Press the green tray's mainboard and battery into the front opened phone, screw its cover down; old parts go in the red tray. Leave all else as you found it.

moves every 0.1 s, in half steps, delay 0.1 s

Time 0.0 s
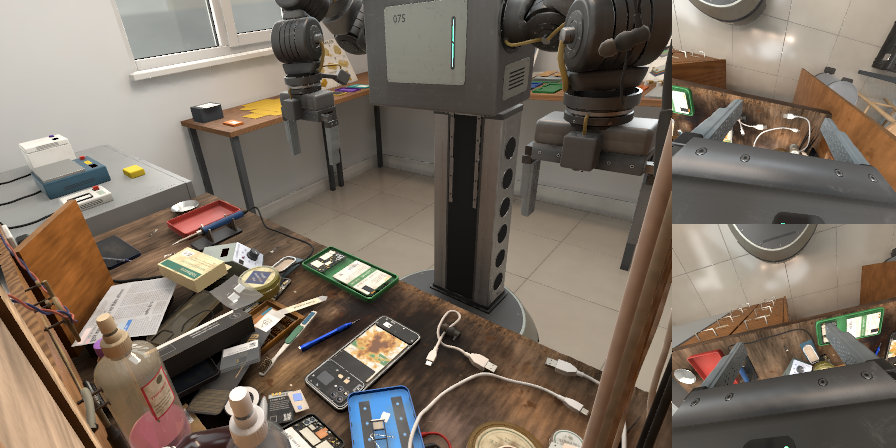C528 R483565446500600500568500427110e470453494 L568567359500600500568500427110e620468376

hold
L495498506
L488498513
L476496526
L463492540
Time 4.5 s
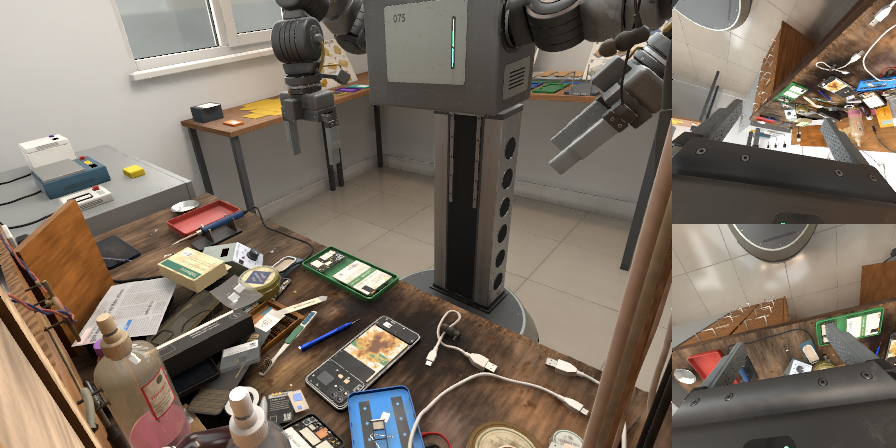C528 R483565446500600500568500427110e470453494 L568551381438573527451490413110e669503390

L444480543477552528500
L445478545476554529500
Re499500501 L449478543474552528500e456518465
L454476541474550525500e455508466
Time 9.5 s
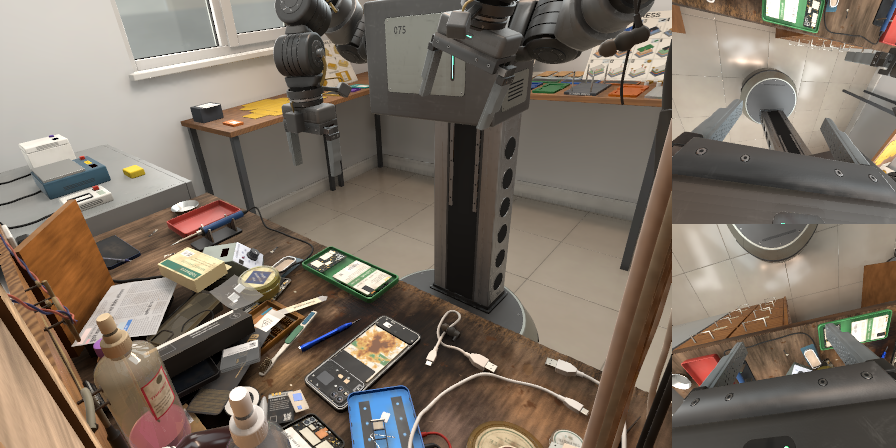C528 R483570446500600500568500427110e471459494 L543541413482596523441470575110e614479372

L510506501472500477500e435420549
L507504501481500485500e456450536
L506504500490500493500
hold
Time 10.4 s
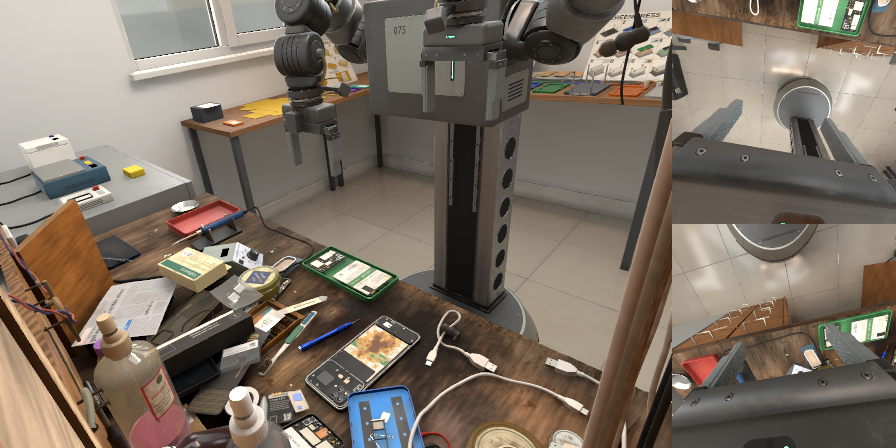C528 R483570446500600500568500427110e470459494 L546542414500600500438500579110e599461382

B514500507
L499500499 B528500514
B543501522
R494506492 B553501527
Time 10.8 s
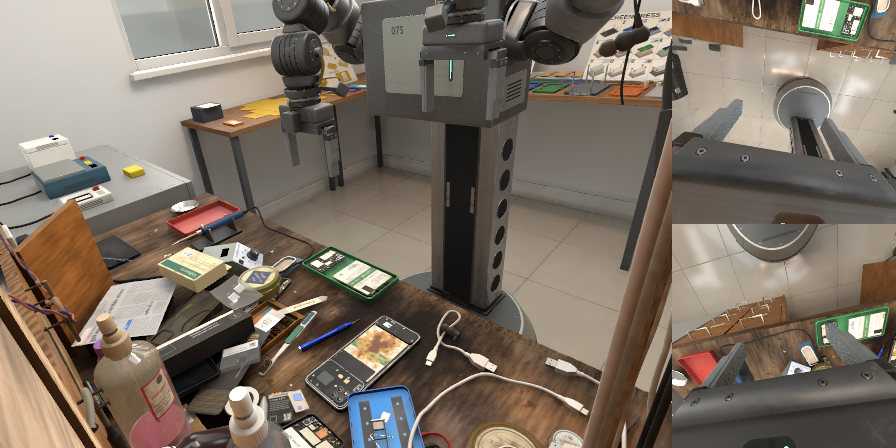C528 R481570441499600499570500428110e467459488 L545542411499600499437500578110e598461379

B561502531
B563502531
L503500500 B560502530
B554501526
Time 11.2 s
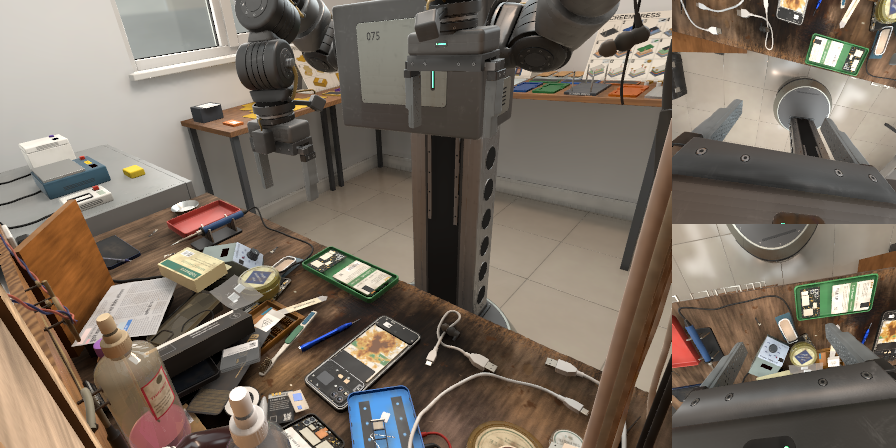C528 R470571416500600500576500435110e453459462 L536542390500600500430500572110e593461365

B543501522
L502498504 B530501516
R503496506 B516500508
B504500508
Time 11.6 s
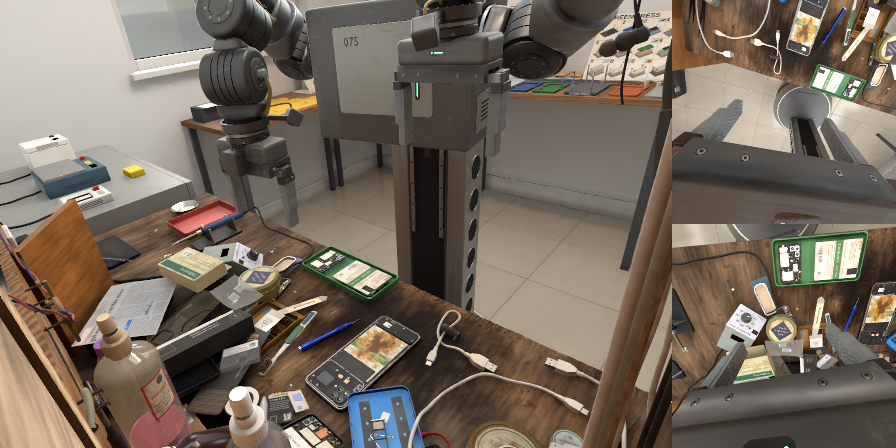C528 R463571394500600501580500440110e443459440 L531543373500600500425500567110e590461352

L502496507 B499500521
B499500541
R504500498 L504500498 B500500556
B500500562
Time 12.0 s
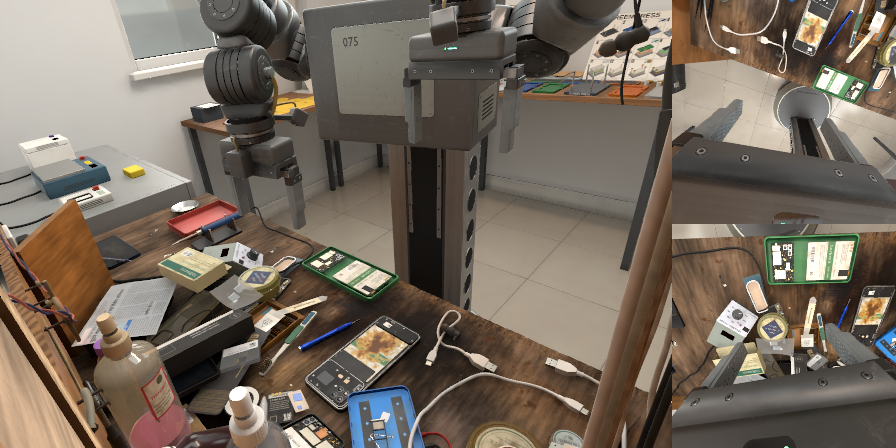C528 R468570391500600500583500445110e446459435 L537542375500600499422500562110e597461356

R503500497 B500500558
B500500548
B500500531
R496500502
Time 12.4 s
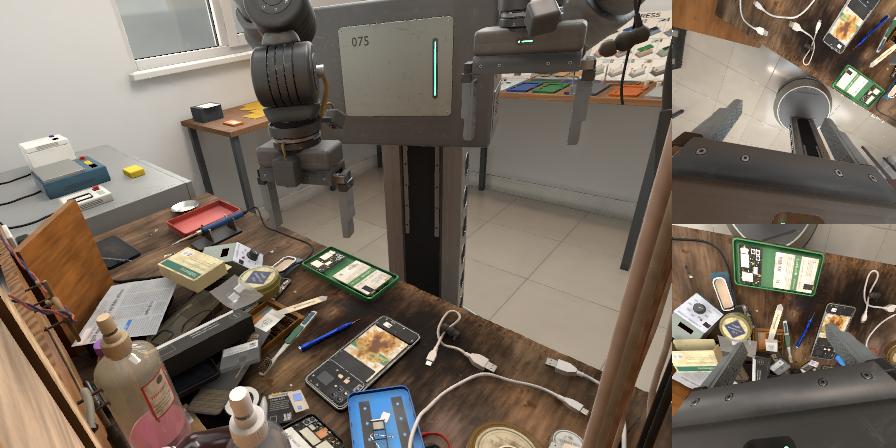C528 R486570380500600500592500460110e456459418 L557542375499600500412500548110e619461368

L494500497
L496500499
R499500501
hold
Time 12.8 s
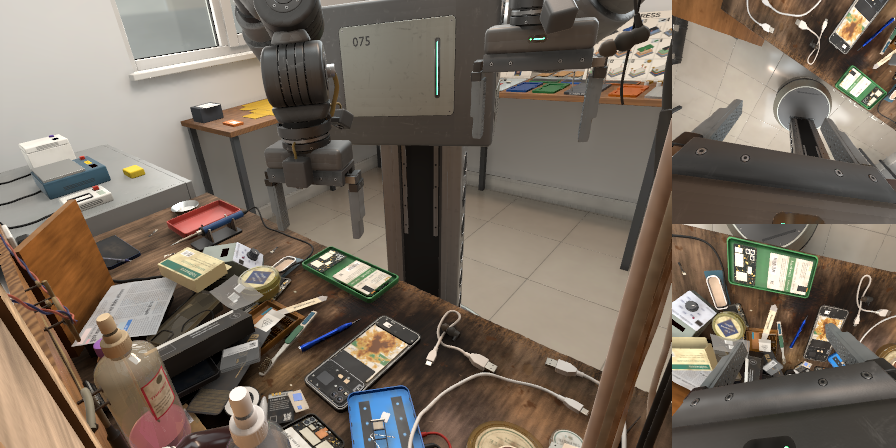C528 R486570379500600500592500461110e456459418 L557542375500600500412500547110e619461368

hold
hold
hold
R500500500500508500500
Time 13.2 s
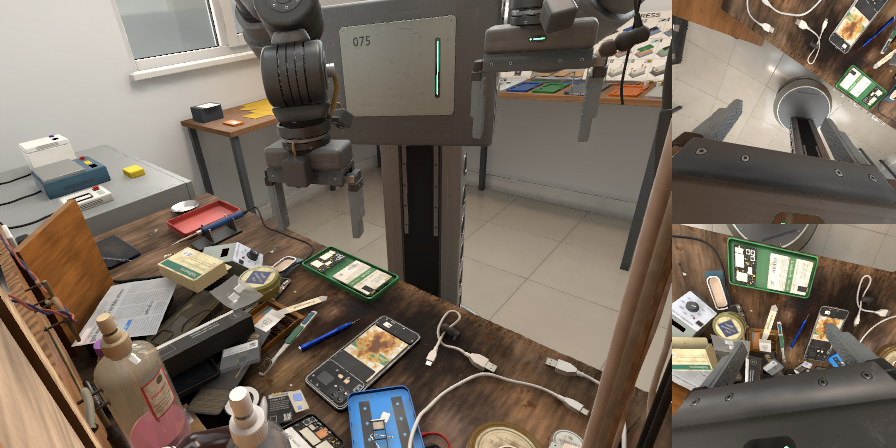C528 R486570379500600500592500461110e456459418 L557542375500600500412500547110e619461368

R500502497500518500460
R500504494500534500460
R501506493500548500460
R501508490500562500460e477528484
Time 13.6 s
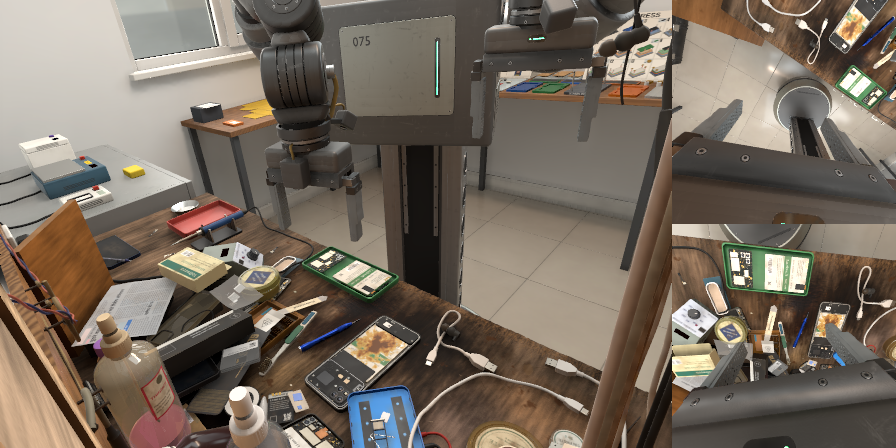C528 R486571378500600500584500446101e455460417 L557542375500600500412500547110e619461368

R501510490500570500460e474534481
R501510490500574500460
R502510489500574500460
R502510489500574500464
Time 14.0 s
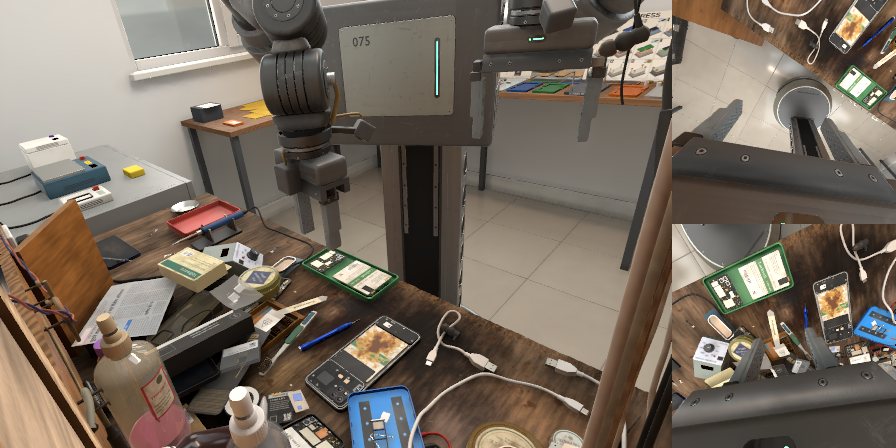C528 R487573377500600500553500415050e451465414 L557542375500600500412500547110e619461368

R502510489499576501500
R501510490499576501500
R501510490500574500500
R500510489499574499500
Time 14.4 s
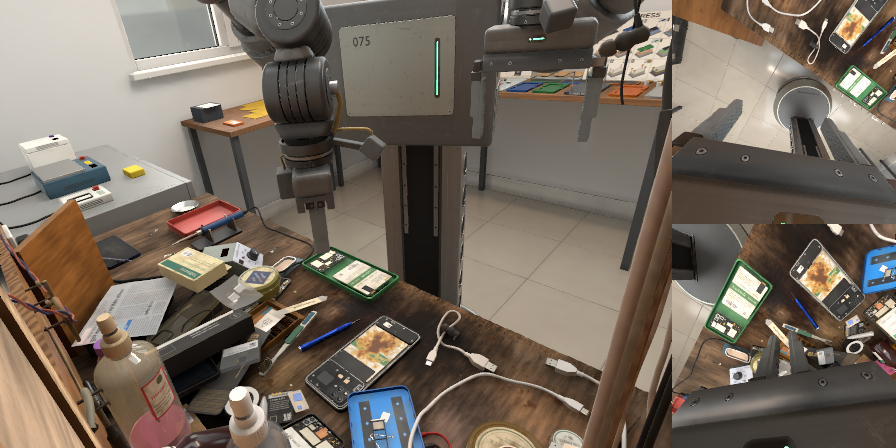C528 R487575374500600500502500400014e449470412 L557542375500600500412500547110e619461368

R501510490499574499500e495518490
R501510490500576500500
R501510490500576500500
R502510489500576500500
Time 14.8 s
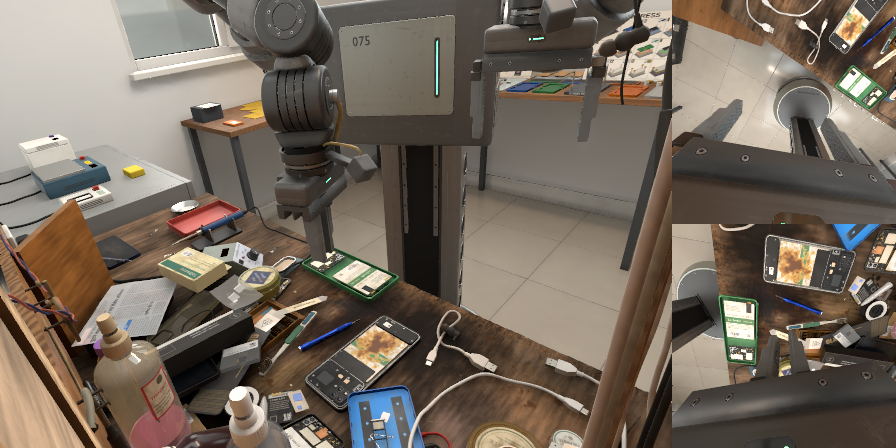C528 R487577372500600500445500417014e447476409 L557542375500600500412500547110e619461368

R502508489500574500500
R500510489500574500500
R501510490500574500500
R501510490500576500500
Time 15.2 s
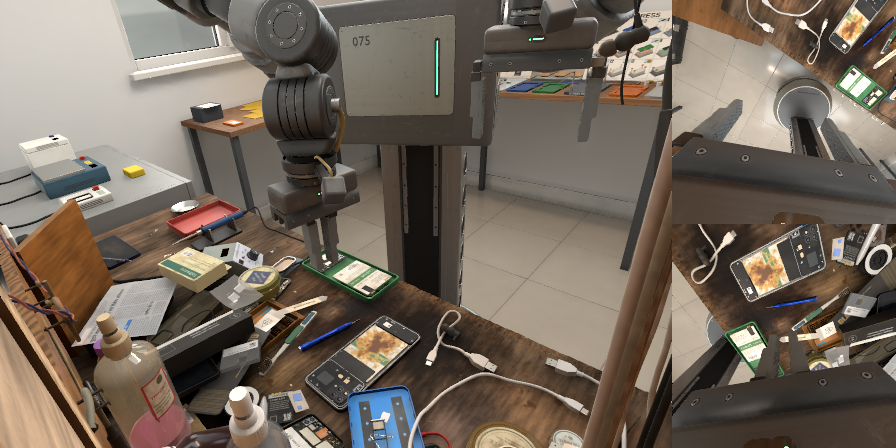C528 R487579369500600500410500456014e446481407 L557542375500600500412500547110e619461368

R502510489500576500500
R501510487500576500500e502520491
R501510490500574500500
R501508490499574501500
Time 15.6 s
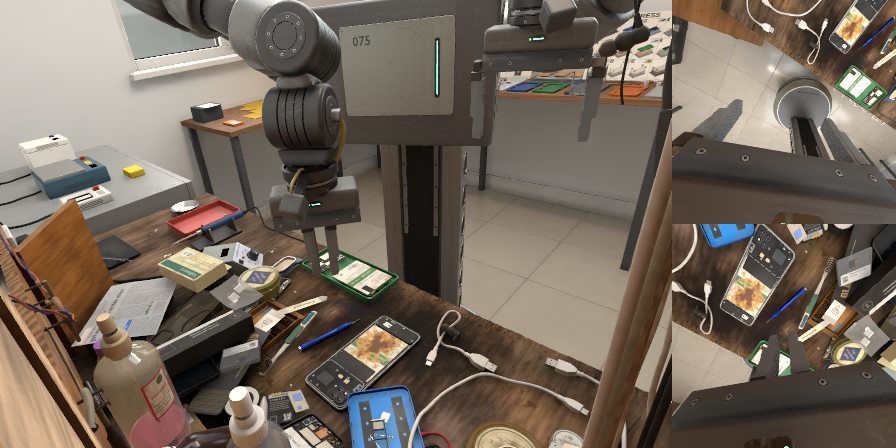C528 R488581367500600500400500502014e446485405 L557542375500600500412500547110e619461368

R501508490499574501500
R502510489500576500500
R502510489500574500500e505514494
R501510490500566500500e507508495
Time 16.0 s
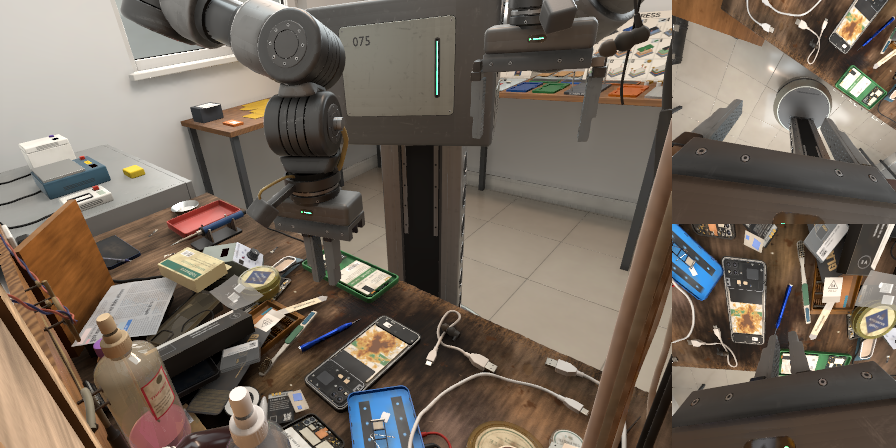C528 R488583365500600500415500553014e446490403 L557542375500600500412500547110e619461368

R501506493500558500500
R501506496500542500500
R500504497500526500500
R500502497500514500500
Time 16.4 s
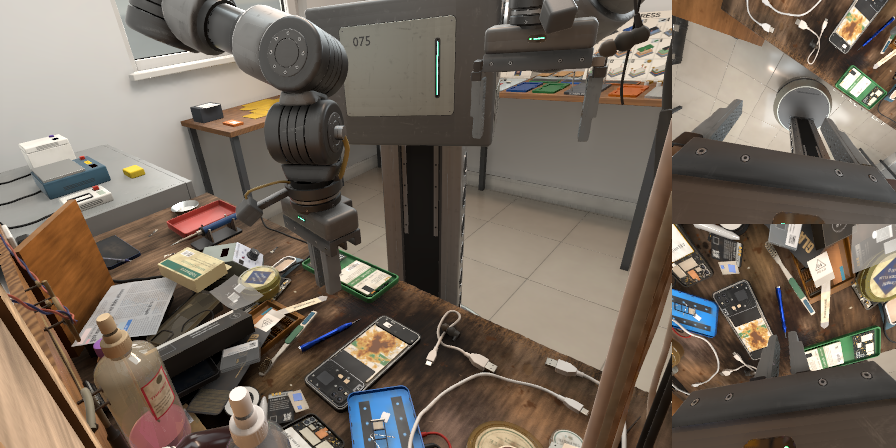C528 R488585363500600500444500583014e447492403 L557542375500600500412500547110e619461368

hold
hold
hold
hold
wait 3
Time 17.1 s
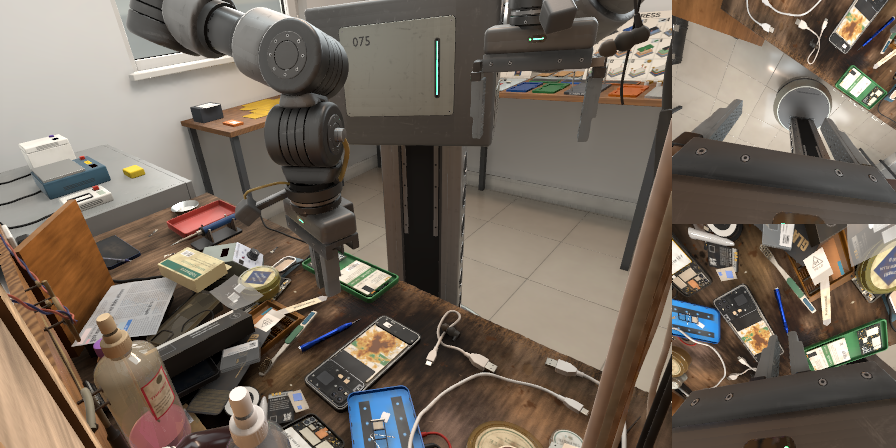C528 R488585363500600500449500586014e447493402 L557542375500600500412500547110e619461368

hold
R504508504
R512520508
R522538515
R529552519
R531562520
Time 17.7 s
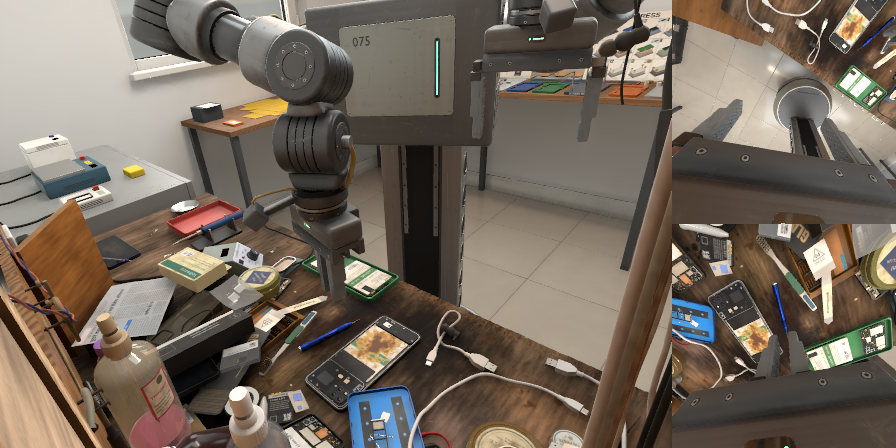C528 R491589365500600500449500586014e448496401 L557542375500600500412500547110e619461368

R529562519
R520556513
R512544508
R504530504
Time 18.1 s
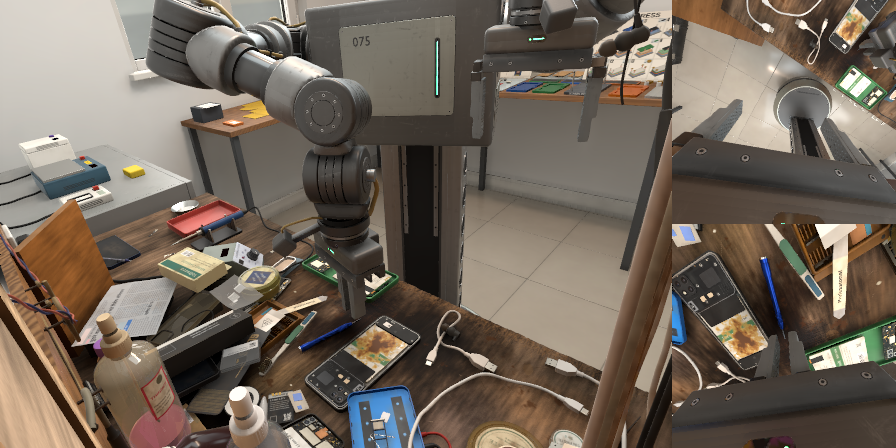C528 R496601368500600500449500586014e451505399 L557542375500600500412500547110e619461368

R501520501
R500512500
R501506499
hold
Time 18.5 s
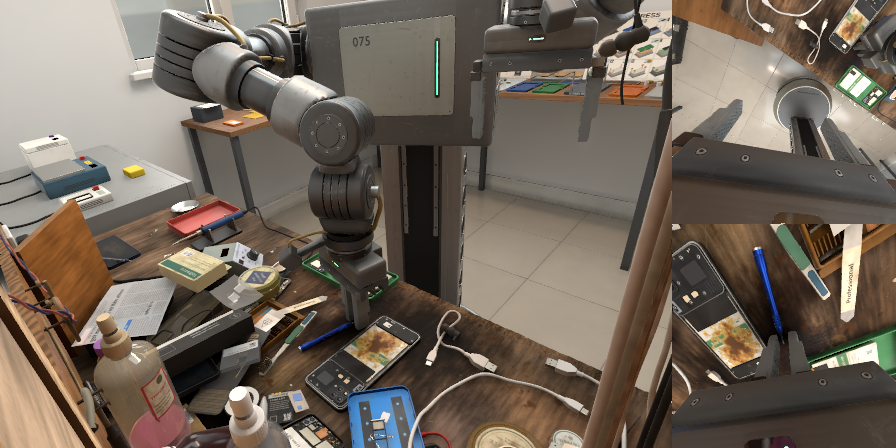C528 R497606369500600500449500586014e451508398 L557542375500600500412500547110e619461368

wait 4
R500502500
hold
R503500500
R503500500500498500500
hold
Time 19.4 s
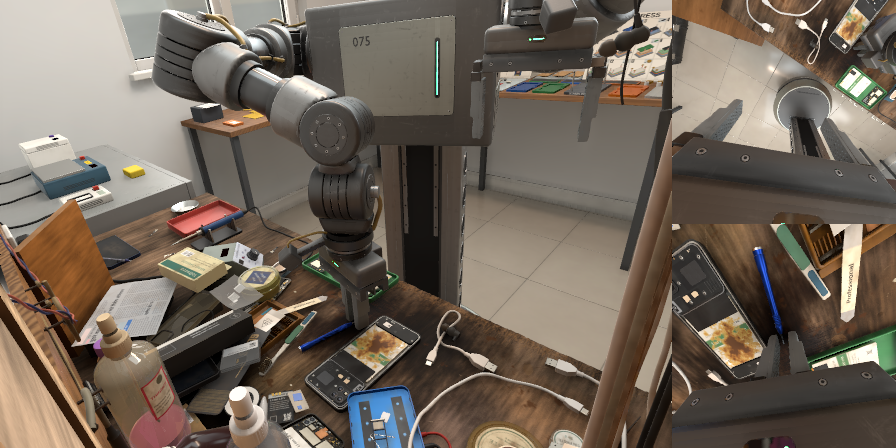C528 R497606369500600500449500586014e451508398 L557542375500600500412500547110e619461368

R500500500
hold
hold
R500500500500500500486
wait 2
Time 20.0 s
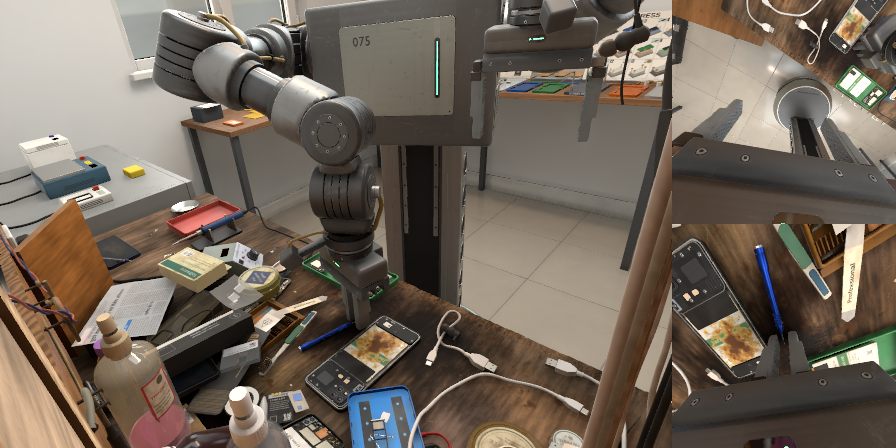C528 R497606369500600500448500585011e451508398 L557542375500600500412500547110e619461368

hold
hold
hold
hold
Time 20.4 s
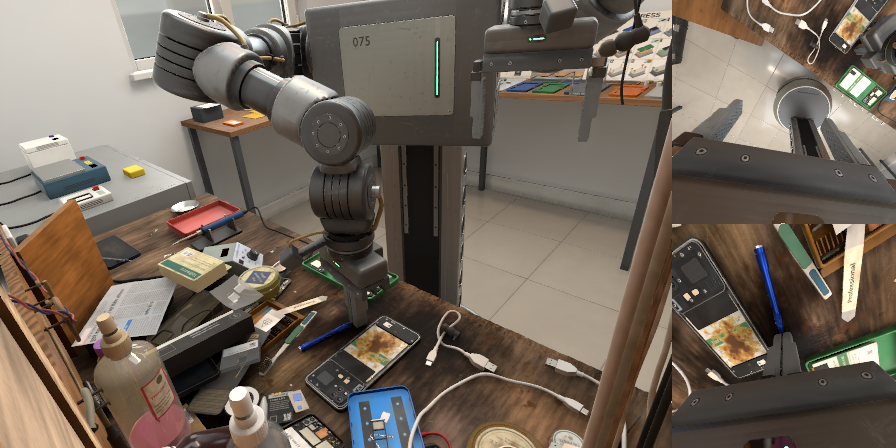C528 R497606369500600500448500585001e452508398 L557542375500600500412500547110e619461368

R500498500 L487500499502500504500
R500492500 L470502497505500510460
R500482500 L446502491508500515460
R497472500500496497500 L424504487511500521460
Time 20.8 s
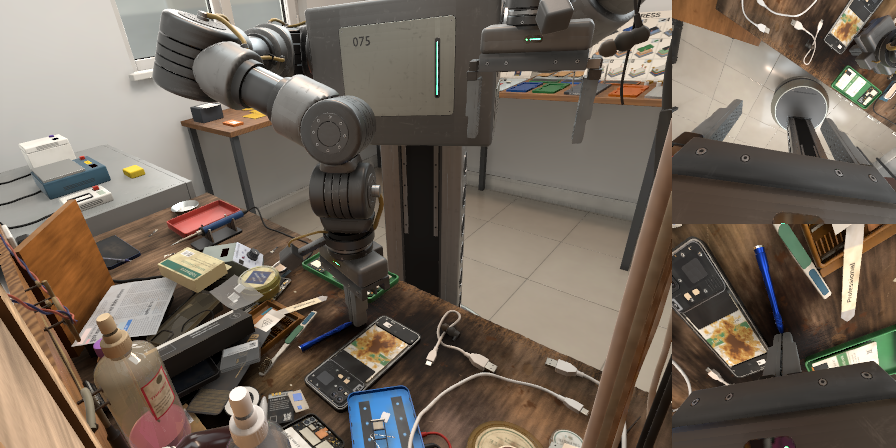C528 R497605369500600500448500585001e451508398 L554542375497600501412497547110e618462367

R494466503497484494500 L403504487515500528460
R490460505493472490500e462462517 L389504485518500533460e475540466
R487458505489456485500 L383504482518500536460
R485462505485444481500 L382504484517500535468
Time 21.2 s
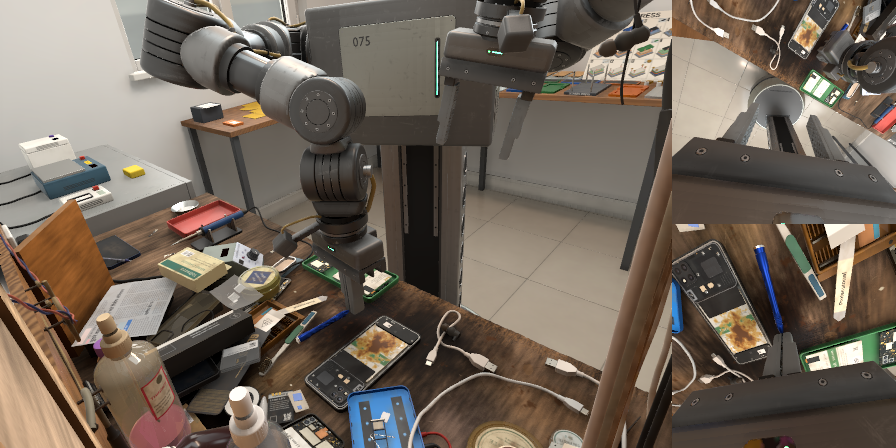C528 R496599369504600498439504580001e447502400 L536543372479597511414476546060e613469361

R483466506479436481500 L380502482518500536500
R480466506477434481500 L383500482518500536500
R479466508472434483500 L396500483517500532500
R479466508470432483500 L412500487512498528500e468542479
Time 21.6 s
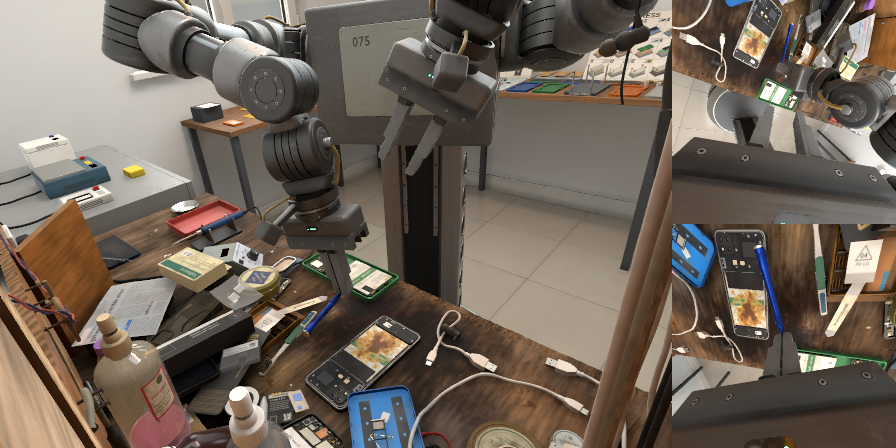C528 R493591370519598489414522545001e432497407 L512544369457587524423451541028e606480354

R481464509465434484500 L435500491509498519500
R481464509463436487500e430494552 L457500496506500514500
R482464508460436490500e434496554 L479500497503500508500
R482464508457438490500e433504558 L493498499
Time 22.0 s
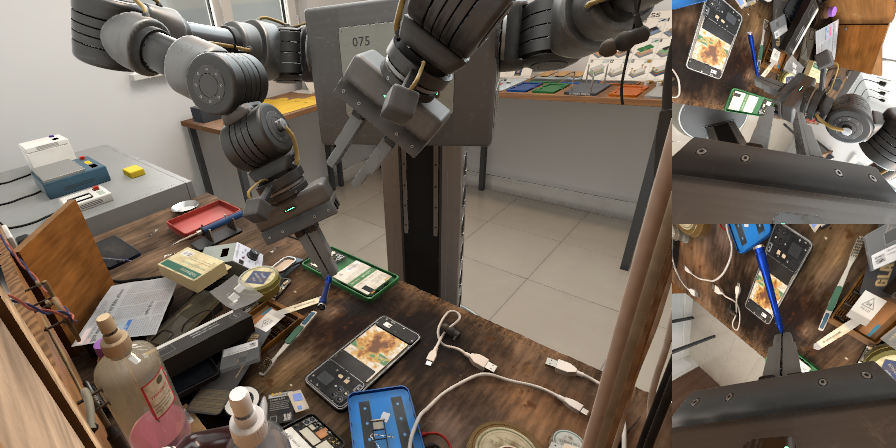C528 R488583372539590479408537488001e412496420 L497544366444577530432437536028e600487350

R482464508454440491500
R479464508453442492500
R479466508450444495500
R479464508449446496500
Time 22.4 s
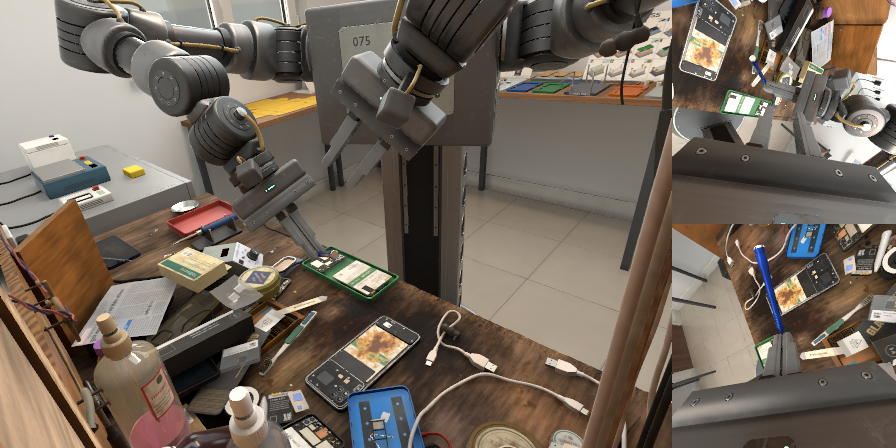C528 R485576373553580472422532446001e402498429 L496544366443577530432436536028e600487350

R482466508450454498500
R485472508456462498500
R490480505466472499500
R493486502479482499500
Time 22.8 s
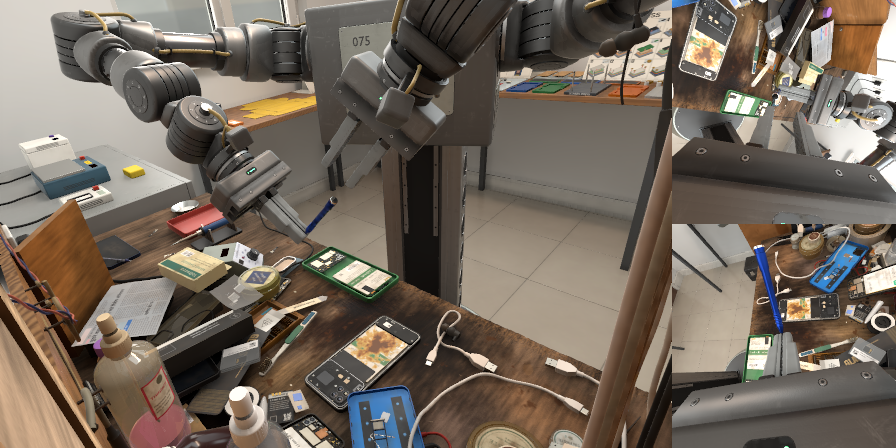C528 R481569375565567465448506415001e392503442 L497544366443577530432436536028e600488350

R497492500490492499500
hold
hold
hold
